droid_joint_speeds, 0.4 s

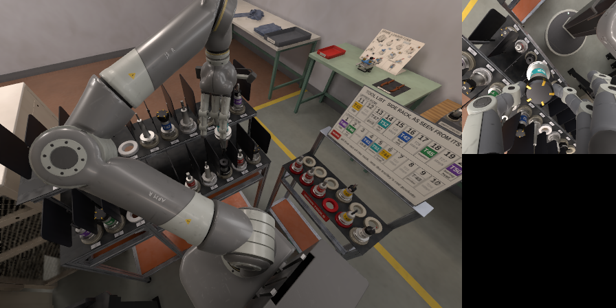R joints -40 61 -124 110 -80 -136 19, 392 -181 1436, -1 -1 -100, -59 81 0, 43, tips 0 -34 176, 30 95 177, 0 32 178, -30 96 176. Torso joints 979. Base. Head -40 52. Camera -1 107 1842, 47 -40 -79, -64 -77 0

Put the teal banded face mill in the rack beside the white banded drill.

[-0.58, 0.02, 0.12, -0.17, 0.15, -0.05, 0.28, 0.82, 0.000, 0.000, 0.000, 0.000, 0.000, 0.000, 0.000, 0.000, 0.000, 0.000, 0.000, 0.000, -0.001, 0.000, 0.000, 0.000, 0.00, 0.00]
